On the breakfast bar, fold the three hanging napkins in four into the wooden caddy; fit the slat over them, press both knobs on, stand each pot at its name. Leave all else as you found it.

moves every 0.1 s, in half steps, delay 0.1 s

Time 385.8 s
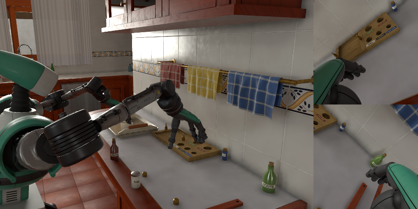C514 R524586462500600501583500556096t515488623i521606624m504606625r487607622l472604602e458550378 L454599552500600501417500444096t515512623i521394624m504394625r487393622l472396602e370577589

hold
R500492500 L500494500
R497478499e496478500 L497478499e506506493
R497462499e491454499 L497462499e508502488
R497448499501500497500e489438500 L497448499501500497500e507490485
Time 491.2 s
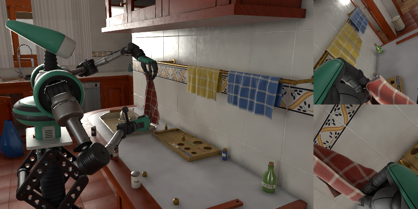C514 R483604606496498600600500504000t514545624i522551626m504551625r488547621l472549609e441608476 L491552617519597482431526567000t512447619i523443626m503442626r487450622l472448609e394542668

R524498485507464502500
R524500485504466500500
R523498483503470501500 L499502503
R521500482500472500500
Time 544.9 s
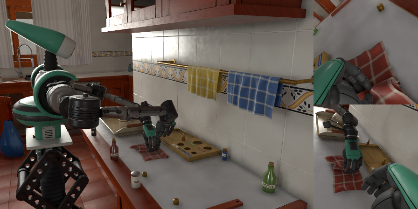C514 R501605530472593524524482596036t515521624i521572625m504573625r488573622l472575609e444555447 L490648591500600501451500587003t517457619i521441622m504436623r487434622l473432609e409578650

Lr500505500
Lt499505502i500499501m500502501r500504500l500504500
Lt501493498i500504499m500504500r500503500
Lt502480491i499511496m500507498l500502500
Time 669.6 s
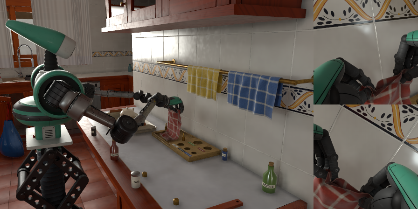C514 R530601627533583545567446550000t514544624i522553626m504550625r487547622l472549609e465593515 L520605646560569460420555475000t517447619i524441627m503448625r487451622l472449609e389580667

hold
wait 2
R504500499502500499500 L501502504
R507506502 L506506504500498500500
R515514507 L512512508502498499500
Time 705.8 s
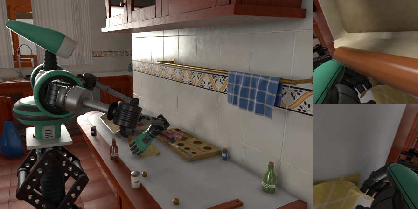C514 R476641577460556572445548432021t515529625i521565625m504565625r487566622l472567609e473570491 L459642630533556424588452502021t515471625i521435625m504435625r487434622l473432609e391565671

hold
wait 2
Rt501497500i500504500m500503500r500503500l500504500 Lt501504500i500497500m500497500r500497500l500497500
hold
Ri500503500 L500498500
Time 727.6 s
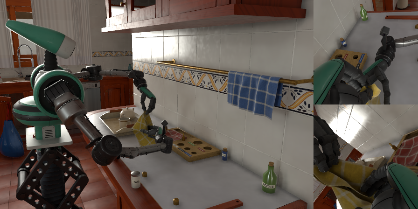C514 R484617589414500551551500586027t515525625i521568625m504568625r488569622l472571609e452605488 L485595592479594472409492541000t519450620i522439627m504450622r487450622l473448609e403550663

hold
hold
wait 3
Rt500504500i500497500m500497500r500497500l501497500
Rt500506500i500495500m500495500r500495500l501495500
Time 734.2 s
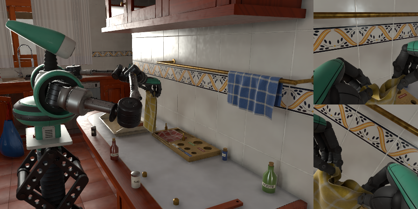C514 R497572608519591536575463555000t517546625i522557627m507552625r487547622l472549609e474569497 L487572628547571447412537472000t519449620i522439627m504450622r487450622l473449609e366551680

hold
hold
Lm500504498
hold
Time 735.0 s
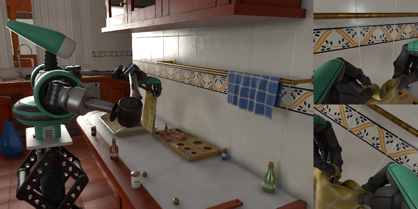C514 R497572608519591536575463555000t517546625i522557627m507552625r487547622l472549609e474569497 L487572628547571448412537471000t520449620i523439627m504451622r487450622l473449609e366552680

hold
hold
hold
hold
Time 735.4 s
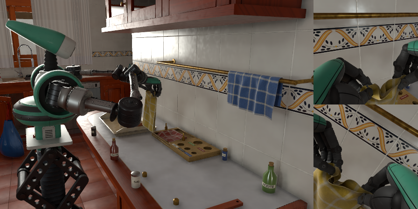C514 R497572608519591536575463555000t517546625i522557627m507552625r487547622l472549609e474569497 L487572628547571448412537471000t520449620i523439627m504451622r487450622l473449609e366552680

hold
hold
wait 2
R503500503499500498500 L503500501497502499500
R510500503 L508502505495502498500
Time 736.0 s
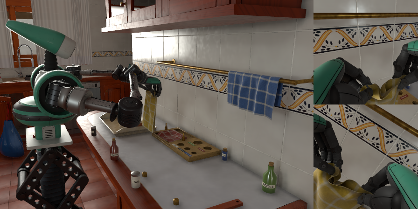C514 R497572608519591536575463555000t517546625i522557627m507552625r487547622l472549609e474569497 L487572628547571448412537471000t520449620i523439627m504451622r487450622l473449609e366552680

R517502506501500497500 L517506511490506495500
R526502507503500497500 L523506515486508490500
R529502510503500497500 L526506518483508489500
R529502510503500497500 L526508518484508491500
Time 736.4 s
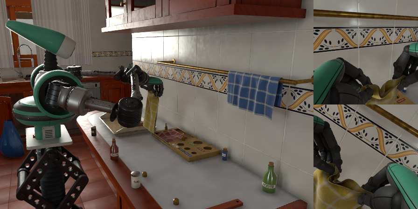C514 R500573609521591537574461555000t517546625i522557627m507552625r487547622l472549609e474569498 L491573630547566441412539472000t520449620i523438627m504451622r487450622l473449609e367552680

R529502510503500497500 L529506519483508489500
R529504508503500497500 L529506519483508489500
R529504508503502497500 L527508522483508489500
R529502508503500497500 L525506521483508489500
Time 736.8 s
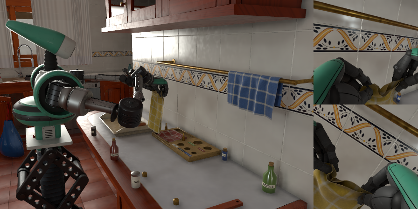C514 R507573611522590538573459554000t517546625i522557627m507552626r487547622l472549609e474570499 L497574633548555431413541473000t520449620i523438627m504451622r487450622l473449609e371561679

R522500507503500497500 L516506515486506492500t501476485
R514500503 L510502509492502495500
L504500505
L500500500499500498500
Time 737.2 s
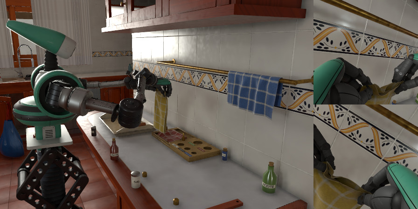C514 R512574613524589540573457553000t517546625i522557627m507552626r487547622l472549609e474571500 L501575636547546425414543472000t519449620i523438627m504451622r487450622l473449609e374574676

hold
L500498500
hold
hold
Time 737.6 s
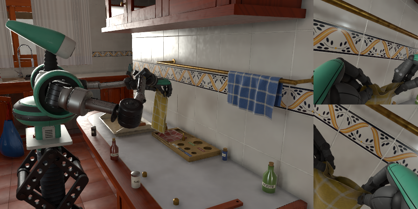C514 R512574613524589540573456553000t517546625i522557627m507552626r487547622l472549609e474571500 L501575636548545424415544472000t519449620i523438627m504451622r487450622l473449609e375575675

hold
hold
R500498500
hold
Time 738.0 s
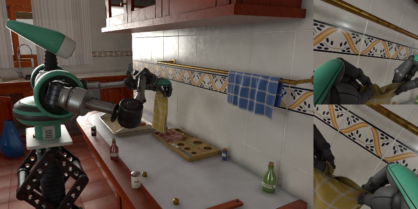C514 R512574613524589540573456553000t517546625i522557627m507552626r487547622l472549609e474571500 L501575636548545424415544472000t519449620i523438627m504451622r487450622l473449609e375574675

hold
hold
hold
hold
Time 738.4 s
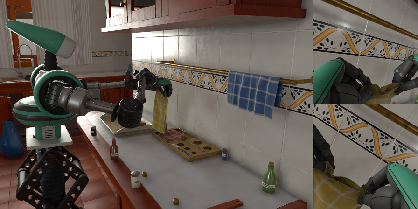C514 R512574613524589540573456553000t517546625i522557627m507552626r487547622l472549609e474571500 L501575636548545424415544472000t519449620i523438627m504451622r487450622l473449609e375574675

hold
hold
hold
hold
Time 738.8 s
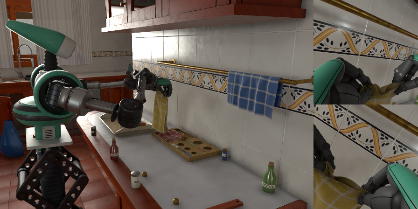C514 R512573613524588540573456553000t517546625i522557627m507552626r487547622l472549609e474571500 L501575636548545424415544472000t519449620i523438627m504451622r487450622l473449609e375574675

hold
hold
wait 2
R504500499499500498500 L504500499
R509504497 L509504497
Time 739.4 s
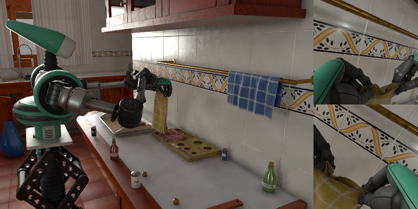C514 R512573613524589540573456553000t517546625i522557627m507552626r487547622l472549609e474571500 L501575636548545424415544472000t519449620i523438627m504451622r487450622l473449609e375574675

R518508496501500497500 L518510496502500499500
R522514496 L524516495504498499500i496528488
R524518495503500497500 L526520497505498496500
R522520496 L525522497505498496500
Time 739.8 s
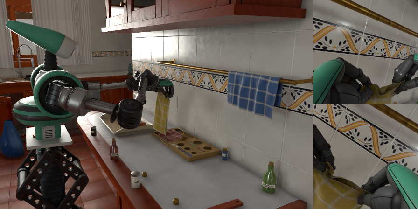C514 R515575613525588540572455553000t517546625i522557627m507552626r487547622l472549609e474572499 L504577635548546425415545472000t519449620i523438627m504451622r487450622l473449609e378576674

R521522499503500497500 L521524499504498499500
R519522499 L518524502504498499500
R517526500e499504496 L515528501504498499500
R515530501501500497500 L516530503504496499500
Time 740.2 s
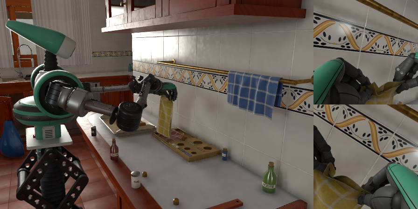C514 R520580612527587542571453552000t517546625i522557627m507552626r487547622l472549609e473574498 L509582635550547427416547473000t518448620i521438627m504451622r487450622l473449609e382579671

R514530503 L516528503504496499500
R515530505 L515528505504498499500
R516524509503500497500 L515526507506498500500
R517524511 L518522513508496499500
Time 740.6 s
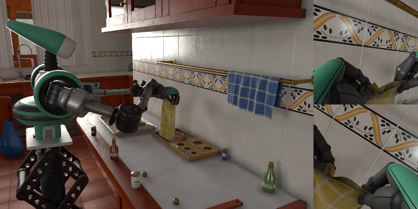C514 R523586613528586542571452552000t517546625i522557627m507552626r487547622l472549609e473576499 L512589636551549429417548473000t518448620i521438627m504451622r487450622l473449609e384583668

R520522514503500497500 L520520514507494497500
R521520516503500497500 L520522514507494497500
R522522513503500497500 L521522511508496499500
R520522514503500497500 L520518514508496499500
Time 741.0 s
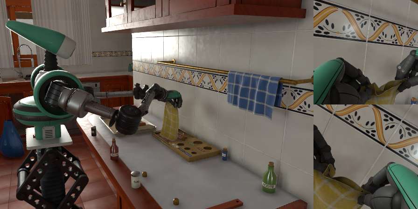C514 R527591616530585544570449551000t517546625i522557627m507552626r487547622l472549609e472578501 L517594638554552434418551473000t518448620i521438627m504451622r487450622l473449609e387585665

R520520514 L520518514508494499500
R521520516503502497500 L518520515508494499500
R521520516502500495500 L518520515508494499500
R518520515 L518518515509496501500
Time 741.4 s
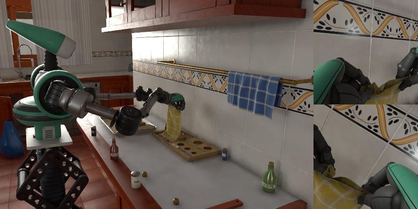C514 R532595619531584545569447550000t517546625i522557627m507552626r487547622l472549609e472580505 L521598641556555439419553474000t518448620i521438627m504451622r487450622l473449609e391587662

R513514512501500497500 L515512512506496500500
R509508507 L509508507504496500500
hold
L501498502502500499500
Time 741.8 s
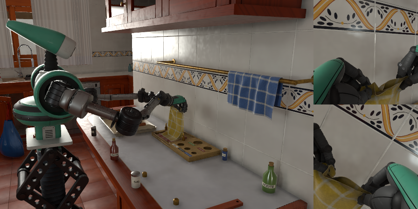C514 R535599622533583546568446550000t517546625i522557627m507552626r487547622l472549609e471582508 L524601644558558443420554474000t518448620i521438627m504451622r487450622l473449609e394587660

hold
hold
hold
hold
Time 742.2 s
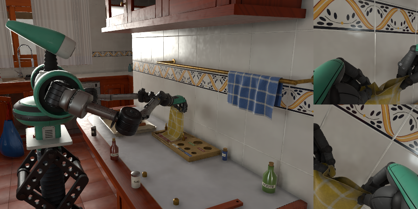C514 R535599622533583546568446550000t517546625i522557627m507552626r487547622l472549609e471582508 L524601644558558443420555474000t518448620i521438627m504451622r487450622l473449609e394587660

L498500501
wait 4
R503502503 L503502501
R508506505 L506506504500498500500
R512514510501500497500 L512516508502498499500
R518520515 L519522512506496498500
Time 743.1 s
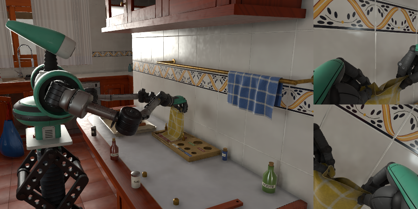C514 R536599622533583546568446550000t517546625i522557627m507552626r487547622l472549609e471582509 L525602645558558443420554474000t518448620i521438627m504451622r487450622l473449609e395587659

R521526518503500497500 L521524516508494499500
R521526516503500497500e496504523 L520524514508494499500
R516526515503500497500 L520524514510494498500
R518522515504500494500 L520526514510494498500
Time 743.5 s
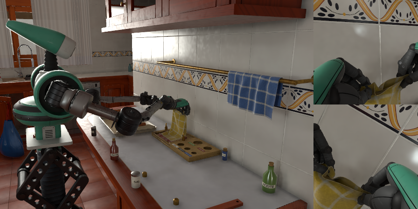C514 R540604626534581547567444549000t517546625i522557627m507552626r487547622l472549609e471583514 L529607648561560448422556474000t518448620i521438627m504451622r487450622l473449609e399589655

R518528515504500494500 L520526514512494498500
R519528516504502494500 L520528514514494497500
R519528516504502494500 L523530515516494496500
R518530515504500492500 L520530514518494497500
